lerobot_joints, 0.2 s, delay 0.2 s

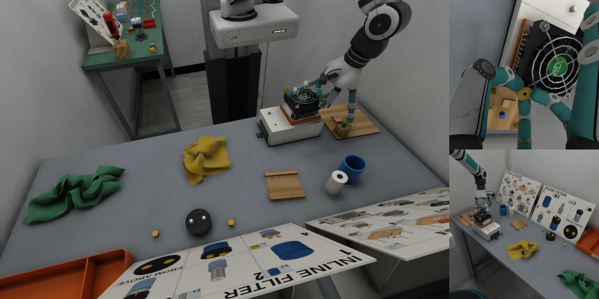R joints -23 34 104 -8 58 -119, 499 159 149, -20 -21 -96, -84 54 6, 15, tips 0 -15 132, 101 -33 139, 10 12 132, -8 13 131, -100 -32 140. Torso joints 774. Base. Camera 979 -234 578, -64 9 -76, 20 98 -6
{"j1.pos": -23.3, "j2.pos": 33.8, "j3.pos": 103.7, "j4.pos": -7.6, "j5.pos": 58.1, "j6.pos": -119.3, "grip.pos": 9, "thumb_x.pos": 0.0, "thumb_y.pos": -14.9, "thumb_z.pos": 132.1, "index_x.pos": 101.5, "index_y.pos": -32.9, "index_z.pos": 138.6, "middle_x.pos": 10.3, "middle_y.pos": 12.0, "middle_z.pos": 132.1, "ring_x.pos": -8.4, "ring_y.pos": 12.7, "ring_z.pos": 130.8, "little_x.pos": -99.8, "little_y.pos": -32.5, "little_z.pos": 139.7, "t1.pos": 774.0, "forward.pos": 0.0, "left.pos": 0.0, "turn_left.pos": 0.0}

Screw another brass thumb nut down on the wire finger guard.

{"j1.pos": -23.3, "j2.pos": 34.0, "j3.pos": 103.4, "j4.pos": -7.5, "j5.pos": 58.5, "j6.pos": -71.1, "grip.pos": 0, "thumb_x.pos": 0.0, "thumb_y.pos": -9.7, "thumb_z.pos": 128.2, "index_x.pos": 92.4, "index_y.pos": -30.3, "index_z.pos": 143.8, "middle_x.pos": 5.9, "middle_y.pos": 7.9, "middle_z.pos": 128.0, "ring_x.pos": -6.5, "ring_y.pos": 8.1, "ring_z.pos": 128.1, "little_x.pos": -93.5, "little_y.pos": -30.4, "little_z.pos": 143.7, "t1.pos": 774.0, "forward.pos": 0.2, "left.pos": -0.1, "turn_left.pos": 0.0}
